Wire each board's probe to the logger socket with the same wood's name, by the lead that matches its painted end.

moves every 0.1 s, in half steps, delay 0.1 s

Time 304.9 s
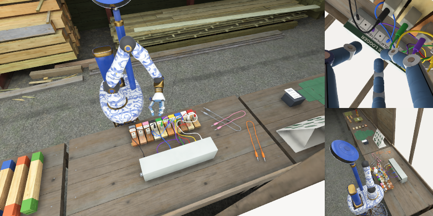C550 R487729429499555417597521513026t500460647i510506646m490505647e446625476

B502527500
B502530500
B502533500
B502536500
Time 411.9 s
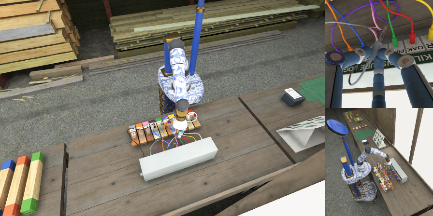C550 R516735387495597476587493452006t500477646i508501648m498501646e513628468

R387500472485496508500t500516493i475489482m519489485
R387498474483496509500t500518492i473488480m521488483
R386496476483496509500t500519491i472487479m522487482
R385494480481494509500
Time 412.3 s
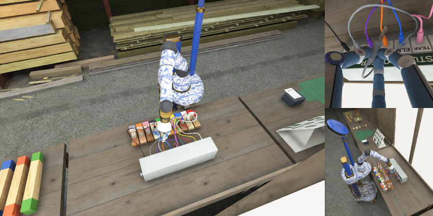C550 R490735380491593465590492457006t500477646i508501648m498501646e503631469

R386492484480494511500
R386488491477492514500
R387484499473492515500
R396472521468490515500
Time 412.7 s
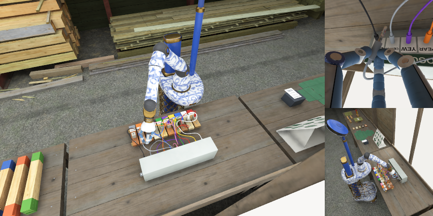C550 R465733376486586451592494462006t500478646i508501648m498501646e491635472

R411462546463488518500
R444450575461488519500
R476442593461488519500
R493440600466488517500
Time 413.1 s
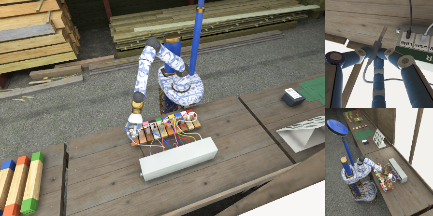C550 R445725384481568429596497471006t500478646i508501648m498501646e479635491

R496456595473490513500
R497518564485494508500
R501582530
R502600507499498498500t500516493i475489482m519489485
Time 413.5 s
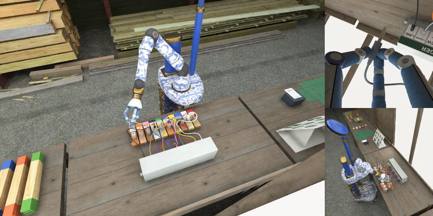C550 R443721404479551417597504478006t500478646i508501648m498501646e474637513

R501584504t500514494i477491485m517490488
R503560503t500516493i475489482m519489485
R502542499t500514494i477490484m517490487
R500522500t500513495i479491486m516491489
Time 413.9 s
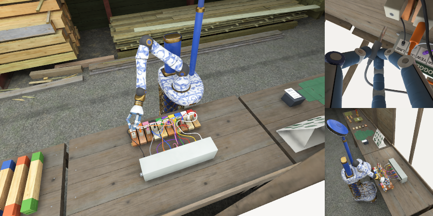C550 R443736405480550416598502478006t500477646i508501648m498501646e468643509

hold
Rt500513494
Rm516491488
hold
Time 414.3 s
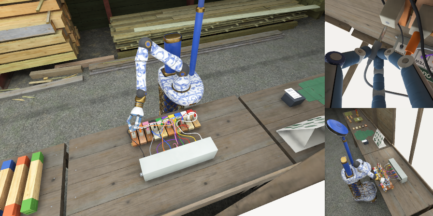C550 R443739405480551416598502478006t500477646i508501648m498501646e466644507

R500500500499500498500
R498502501497500497500
R498508501497500497500
R500512500
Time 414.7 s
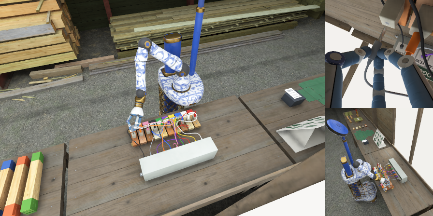C550 R443740405481550416598500478006t500477646i508501648m498501646e466645508

R500510500
R500508500
hold
hold
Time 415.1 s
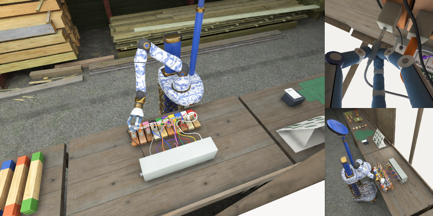C550 R443742405481550415598500478006t500477646i508501648m498501646e464647508

hold
R502508501t500520491i471487478m523487481e491510502
R502518501t500523489i468485474m526485477
R500520500t500523488i467485473m527485476
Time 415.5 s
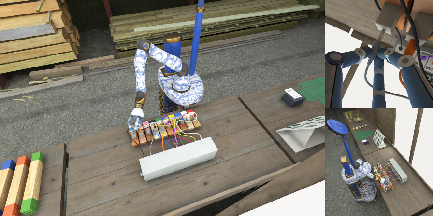C550 R443743405481550415598500478006t500478646i508501648m498501645e463648508

R500522500t500524487i466484471m528484474
R500524500t500527484i463482465m531482469
R500520500t500530482i461481461m534481464
R502522499t500531481i460480458m535480461
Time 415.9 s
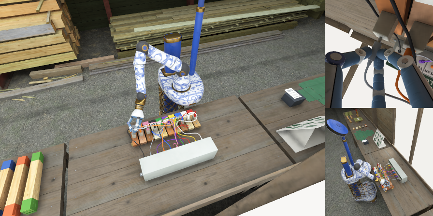C550 R443746405481549415598500478005t500478646i506501647m497501646e461651507

R502526499
Rm536480462
hold
hold
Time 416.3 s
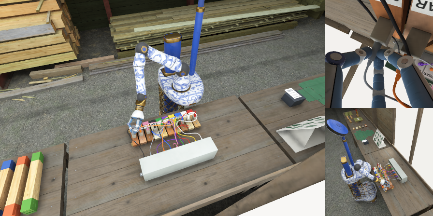C550 R443749405481549415598500478004t500479645i506501647m497501645e460652506

R502510499
hold
R501504498
R501498498
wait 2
